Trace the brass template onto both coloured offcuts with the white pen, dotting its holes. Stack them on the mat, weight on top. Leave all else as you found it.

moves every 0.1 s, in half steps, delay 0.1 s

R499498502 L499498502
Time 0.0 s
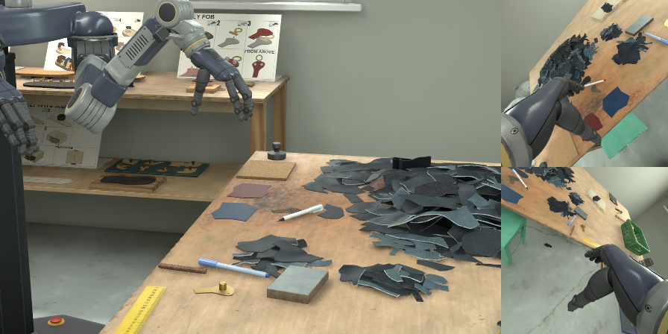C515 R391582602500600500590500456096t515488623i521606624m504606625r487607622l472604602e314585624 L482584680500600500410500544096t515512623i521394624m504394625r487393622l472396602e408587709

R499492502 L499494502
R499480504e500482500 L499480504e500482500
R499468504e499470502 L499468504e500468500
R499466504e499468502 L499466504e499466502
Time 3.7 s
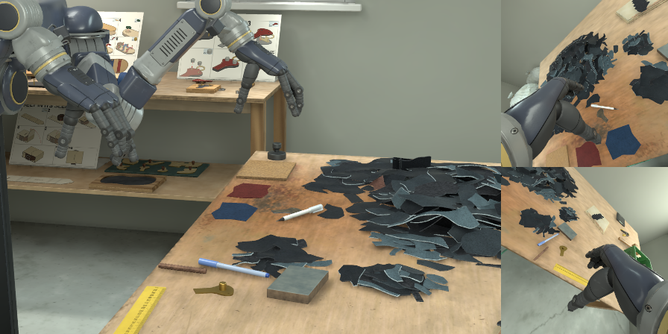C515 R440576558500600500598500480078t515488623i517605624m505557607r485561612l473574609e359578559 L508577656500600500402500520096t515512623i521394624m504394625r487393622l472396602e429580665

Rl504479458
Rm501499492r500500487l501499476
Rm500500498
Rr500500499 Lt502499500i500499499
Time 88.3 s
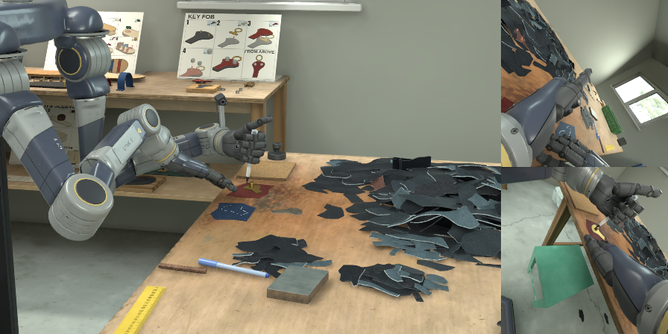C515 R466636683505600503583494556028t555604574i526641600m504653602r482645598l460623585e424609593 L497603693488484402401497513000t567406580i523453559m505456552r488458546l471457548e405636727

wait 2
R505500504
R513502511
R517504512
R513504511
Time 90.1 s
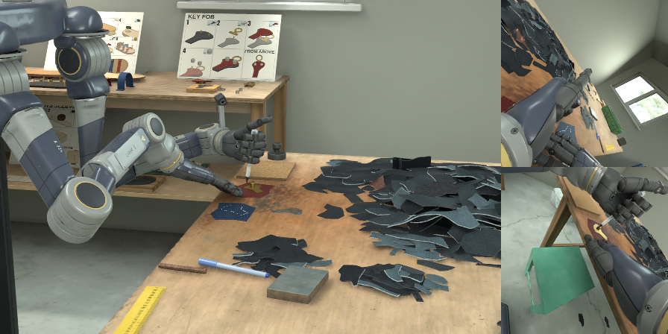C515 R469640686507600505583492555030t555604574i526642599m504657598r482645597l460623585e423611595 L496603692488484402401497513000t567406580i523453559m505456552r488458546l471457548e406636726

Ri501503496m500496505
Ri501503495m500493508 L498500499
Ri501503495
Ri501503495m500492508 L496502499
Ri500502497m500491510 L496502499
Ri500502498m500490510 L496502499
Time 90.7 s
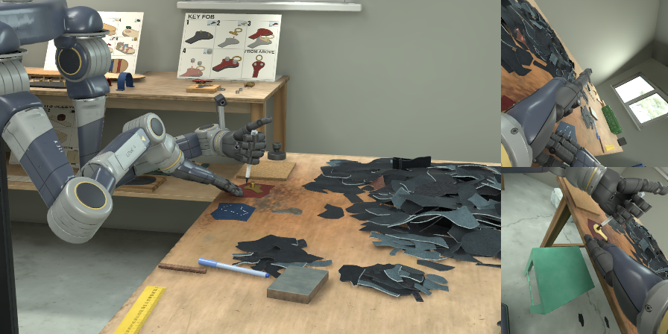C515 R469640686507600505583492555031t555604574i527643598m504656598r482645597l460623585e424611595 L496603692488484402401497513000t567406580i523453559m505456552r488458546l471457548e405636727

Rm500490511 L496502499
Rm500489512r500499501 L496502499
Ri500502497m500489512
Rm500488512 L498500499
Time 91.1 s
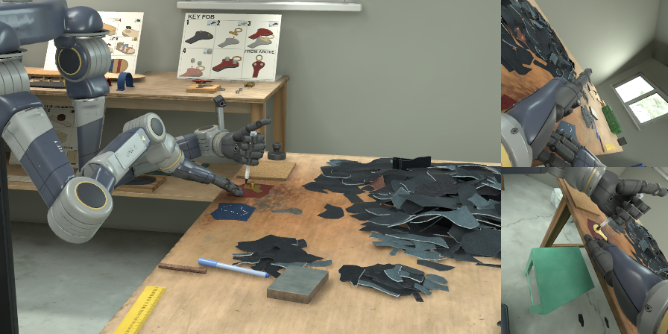C515 R469640686507600505583491555031t555604574i527644596m504656599r483645598l460623585e424611595 L496604692488484402401497513000t567406580i523453559m505456552r488458546l471457548e404636727

Rm500488513
Rm500488513
Ri500502498m500488513r500500499
Rm500487513
Ri500502497
Ri500501499r500501500
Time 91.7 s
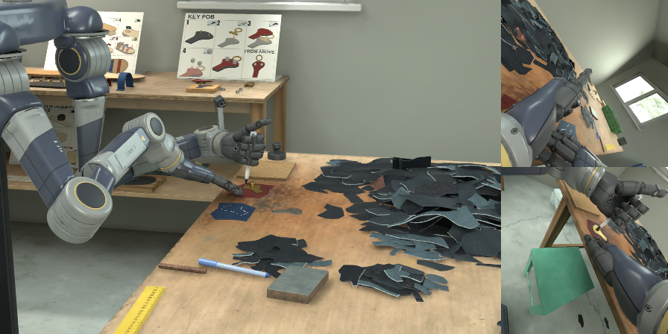C515 R469640686508600505583491555031t555604574i527645596m504655600r483644598l460623585e423611595 L496604692488484402401497513000t567406580i523453559m505456552r488458546l471457548e404636727

Ri500499501m500486513
Ri500498502
Ri500499501m500486513
Ri500499500 L500500500
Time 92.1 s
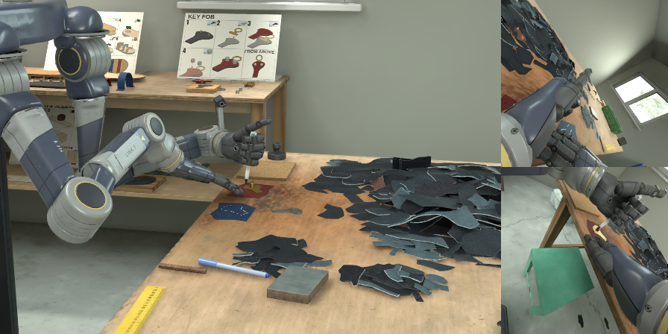C515 R469640686508600505583491555030t555604574i527644597m504654601r482645597l460623585e423611595 L496604692488484402401497513000t567406580i523453559m505456552r488458546l471457548e404636727

hold
Rm500487513 L500502500
L498502499
L498502499
Rm500486514 L498502499
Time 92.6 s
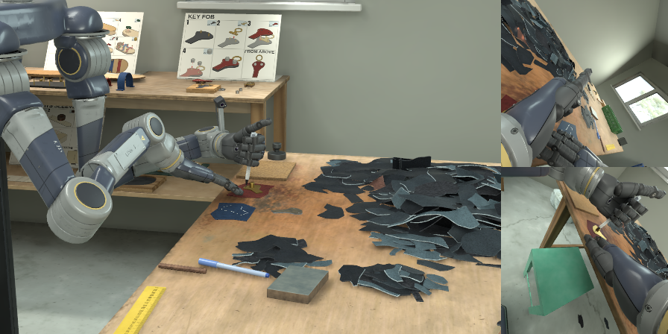C515 R469640686508600505583491555029t555604574i527643596m504654601r483645598l460623585e423611595 L496604692488484402401497513000t567406580i523453559m505456552r488458546l471457548e404636727

L498504499
Rm501486514
hold
hold
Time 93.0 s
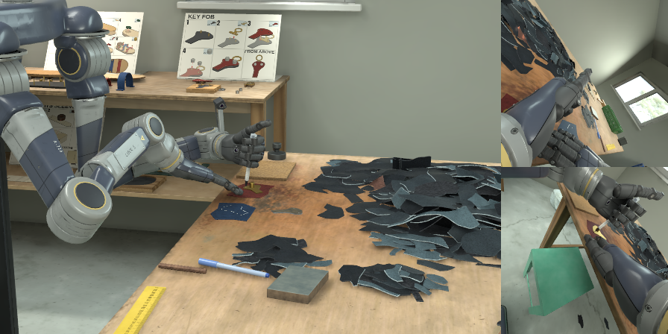C515 R469639686508600505583490555029t555604574i527643596m504654602r483645598l460623585e423611595 L496605692488485402401497513000t567406580i523453559m505456552r488458546l471457548e404636727

L500498500
L500494500
Rm500486513 L500492500
L500492500
L498484499
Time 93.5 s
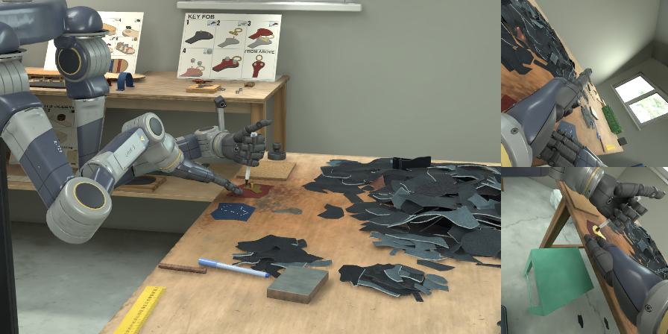C515 R469639686508600505583490555029t555604574i527643596m504654602r483645598l460623585e423611595 L496604692488484402401497513000t567406580i523453559m505456552r488458546l471457548e405636727

L499478502
L508480507
L518484510
Rm501486512 L523490514
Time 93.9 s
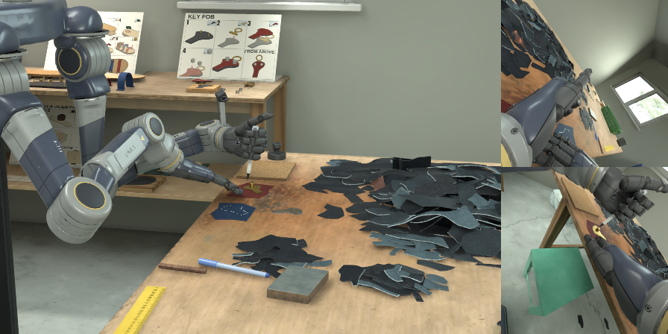C515 R469639686508600505583490555029t555604574i527643596m504653602r483645598l460623585e423611595 L498600693488484402401497513000t567406580i523453559m505456552r488458546l471457548e407636726

L525498514
L521508513
L514516509
Rm500486513 L507518504
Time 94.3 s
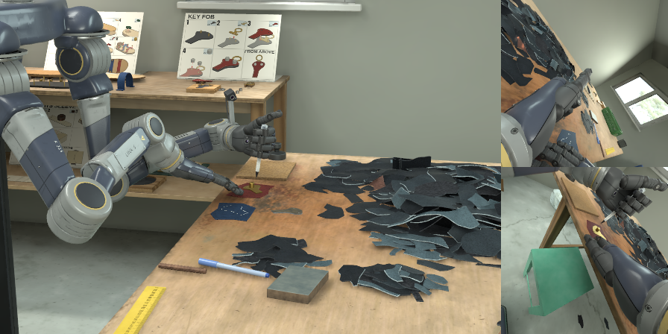C515 R470640686508600505583490555029t555604574i527643596m505653602r483645598l460623585e423611595 L503601696487484402401497513000t567406580i523453559m505456552r488458546l471457548e413635724

L501516503
L498510499
hold
L498500499
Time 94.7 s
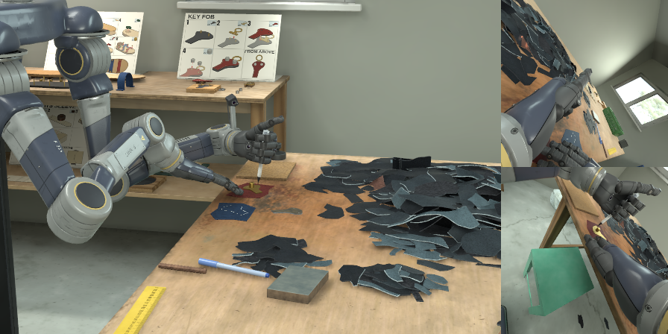C515 R470639686508600505583490555029t555604574i527643596m504653602r483645598l460623585e423611595 L503604696488484402401497513000t567406580i523453559m505456552r488458546l471457548e413635724

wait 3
Rm500487514
L497500497
hold
hold
Rm501488512 L497502501
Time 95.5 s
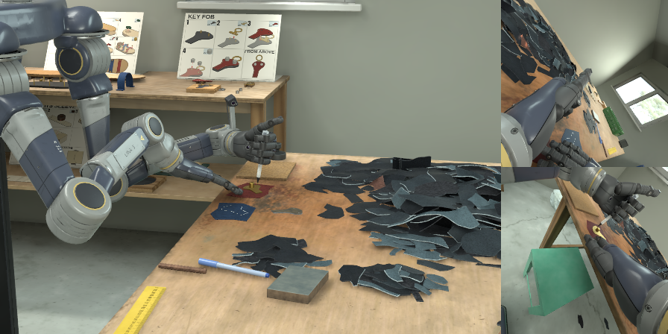C515 R469639686508600505583490555029t555604574i527643596m504653603r483645598l460623585e423611595 L503604696488484402401497513000t567406580i523453559m505456552r488458546l471457548e413635724

Rm501488511 L497504501
L498504499
L500504500
Rm500487511 Li500499500m500499500r500499502l500500501
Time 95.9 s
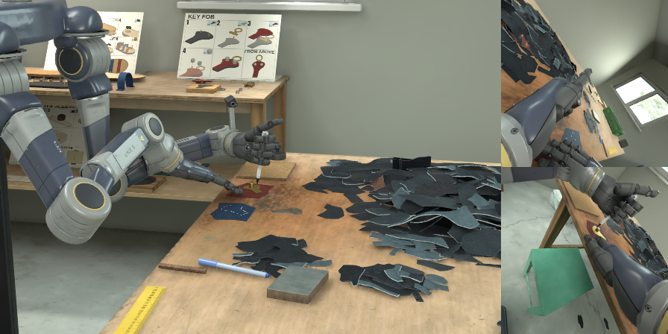C515 R469639686508600505583490555029t555604574i527643596m505653602r483645598l460623585e423611595 L503604696488485402401497513000t567406580i523453559m505456552r488458546l471457548e413635724

hold
Li500499498m500498500r500499499l500500499
hold
hold
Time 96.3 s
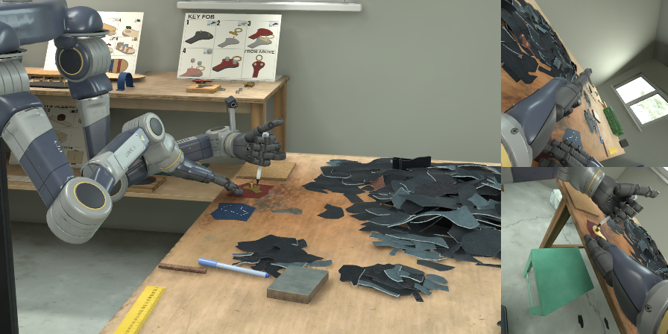C515 R469640686508600505583490555029t555604574i527643596m504653601r483645598l460623585e423611595 L503605696488485402401497513000t567406580i523453560m505456553r488458548l471457548e413635724

L498496499
Rm500487513 L498494499
L500492500
L500490500l500499499
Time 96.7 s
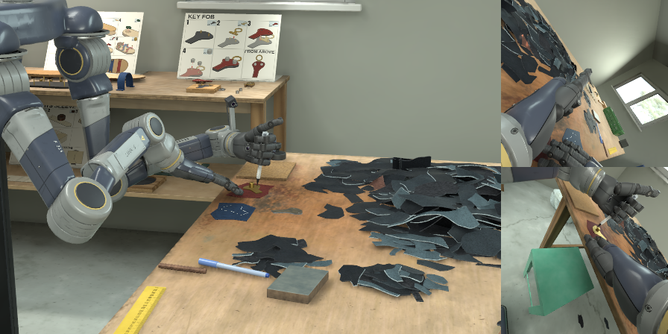C515 R469640686508600505583490555029t555604574i527643596m504653601r483645598l460623585e423611595 L503604696488485402401497513000t567406580i523453559m505456553r488458546l471457547e413635724

Rm501487513 L500486500
L498480499
L489480494
L482484490
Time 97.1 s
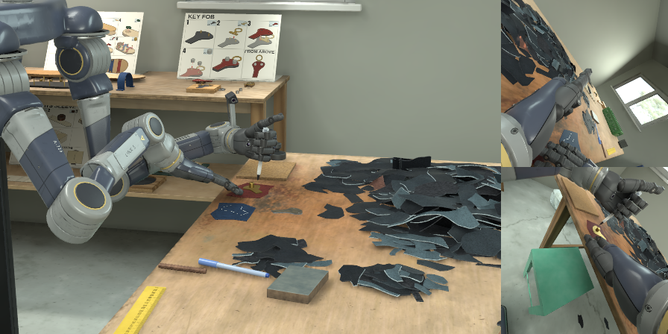C515 R469639686508600505583490555029t555604574i527643596m504653602r483645598l460623585e423611595 L503601696488484402401497513000t567406580i523453559m505456553r488458546l471457547e413635724

L477492486
L473496485
L471498484
L473500485
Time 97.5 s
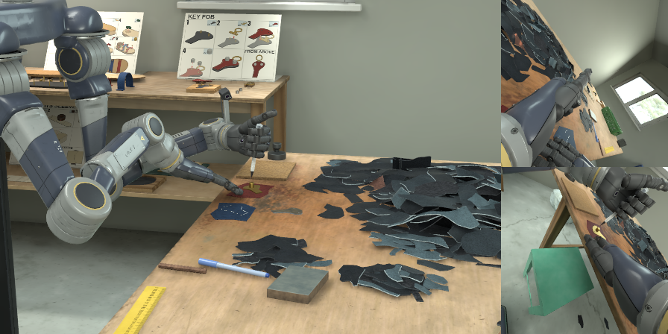C515 R469639686508600505583490555029t555604574i527643596m505653602r483645598l460623585e423611595 L498599693488485402401497513000t567406580i523453559m505456553r488458546l471457547e407636726

L479510487
L486518491
L493520496
L498516499
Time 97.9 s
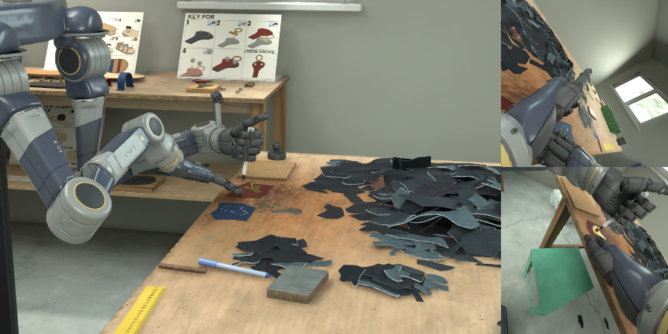C515 R469639686508600505583490555029t555604574i527643596m505653602r483645598l460623585e423611595 L494601690488484402401497513000t567406580i523453559m505456553r488458546l471457547e403636728

Rm500487512 L500510500
hold
hold
hold
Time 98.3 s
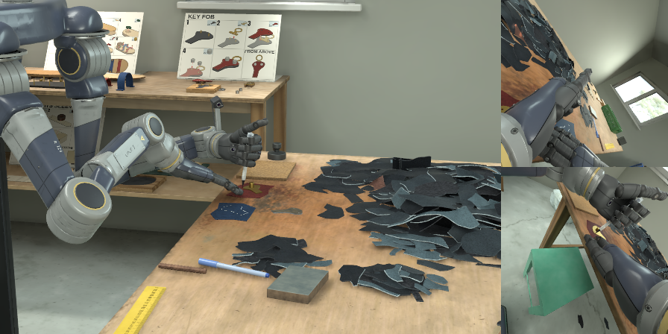C515 R469639686508600505583490555029t555604574i527643596m504653602r483645598l460623585e423611595 L494604690488484402401497513000t567406580i523453559m505456553r488458546l471457547e402636728

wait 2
L497500501
L497502501
L497504501
L498504499
hold
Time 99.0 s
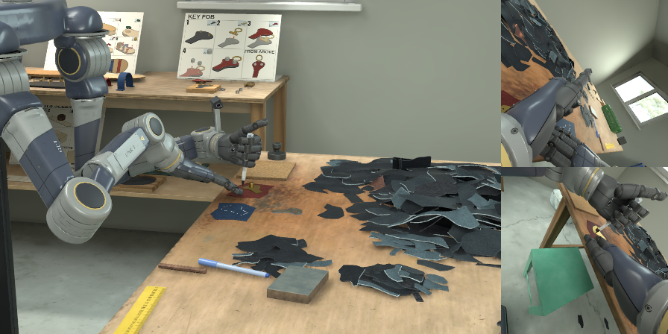C515 R469639686508600505583490555029t555604574i527643596m504653602r483645598l460623585e423611595 L494604690488484402401497513000t567406580i523453559m505456553r488458546l471457547e401636728

L501502498
hold
L503500497
L504498495
